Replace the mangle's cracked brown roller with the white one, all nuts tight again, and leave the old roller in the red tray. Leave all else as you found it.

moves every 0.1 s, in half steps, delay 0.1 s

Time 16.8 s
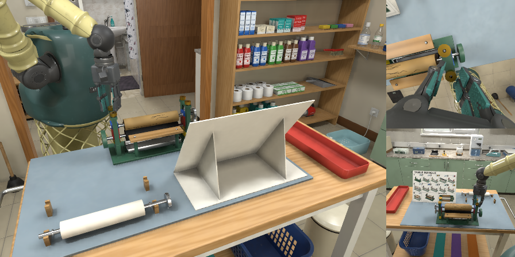C527 R428590480501600499405501533033e331464500

R500498500499612502485e555468599
R500498500499574502500
R500498500498524499500
R498500499500458500500
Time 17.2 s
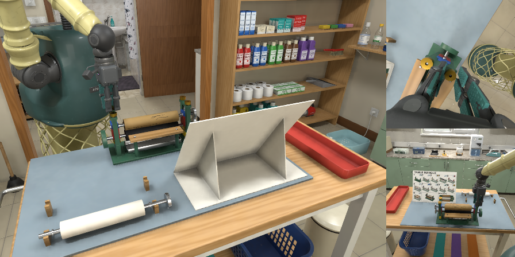C527 R428590480500600499446500584021e339459515

R500500500500406500500e450526413
R500500500502382501497
R500500500503378500500e440548385
R502502501503378500500
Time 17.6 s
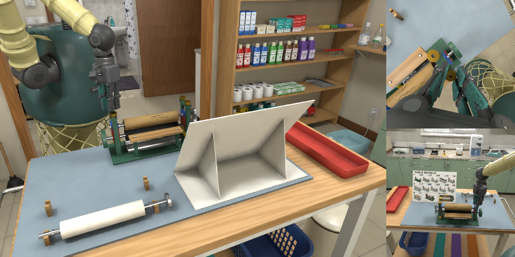C527 R428590480500600499410500543020e332464501

R502502501503378500500e449562389
R502502501503378500500
R502502501503378500500e462570403
R502502501503378500500
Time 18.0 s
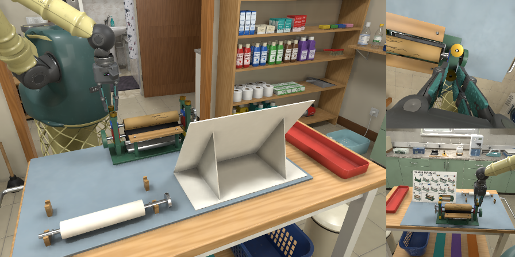C527 R428590480500600499416500446020e320479474

R502502501504380498500e473572417
R503502503503382500500e478572424
R503502503503382500500
R503502503503384500500e489564441
